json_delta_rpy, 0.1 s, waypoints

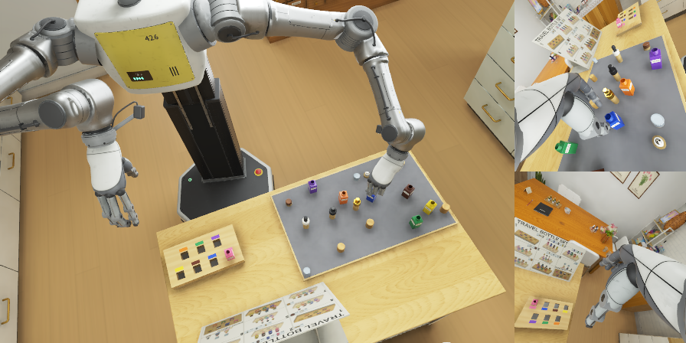R 562 11 548, 0 0 -100, 100 0 0, 104, tips 9 -10 133, 25 112 135, 7 113 135, -11 113 131. L 383 646 102, 0 0 -100, -75 67 0, 21, tips 14 -25 134, 16 -78 136, 7 -47 80, -11 -44 71. Base. Camera 951 365 1253, -51 -9 -86, 5 99 -13

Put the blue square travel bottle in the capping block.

{"right": {"position": {"x": 0.8, "y": -0.2, "z": -0.4}, "rotation": {"roll": 0.1, "pitch": 0.0, "yaw": 0.0}}, "left": {"position": {"x": -0.6, "y": -1.2, "z": -31.0}, "rotation": {"roll": 0.0, "pitch": 0.4, "yaw": 0.0}, "thumb": {"thumb_x": 0.2, "thumb_y": -0.1, "thumb_z": 0.0}, "index": {"index_x": -0.1, "index_y": 0.4, "index_z": 0.0}, "middle": {"middle_x": -0.1, "middle_y": -0.5, "middle_z": -0.5}, "ring": {"ring_x": 0.0, "ring_y": 0.0, "ring_z": 0.1}}, "base": {"forward": -0.1, "left": 0.3, "turn_left": 0.0}}
